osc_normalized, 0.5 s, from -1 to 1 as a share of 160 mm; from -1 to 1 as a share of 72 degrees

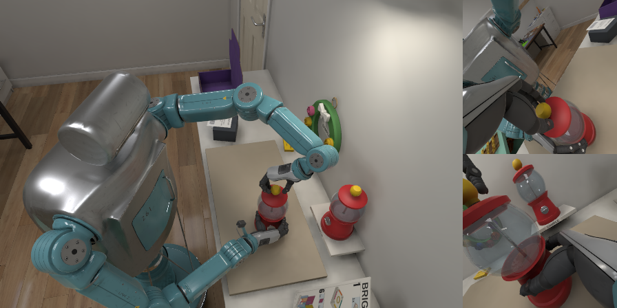R 481 169 82, -10 95 -30, 99 7 -13, 82, tips 15 0 126, 21 94 126, 4 100 126. L 480 178 251, 0 0 -100, 100 7 0, 34, tips 15 -20 125, 21 -69 126, 4 -68 125. Base. Camera 499 -402 1051, -19 64 -75, 96 29 0

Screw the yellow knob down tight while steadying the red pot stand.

[0.000, 0.000, 0.000, 0.000, 0.000, 0.000, -0.38, 0.003, 0.026, -0.005, 0.000, -0.022, -0.002, 0.000, -0.013, -0.002, 0.002, 0.002, -0.001, -0.001, -0.002, 0.808, 0.22, 0.002, -0.014, -0.003, -0.001, -0.002, -0.002, 0.000, -0.016, 0.000, 0.000, 0.000, 0.000]
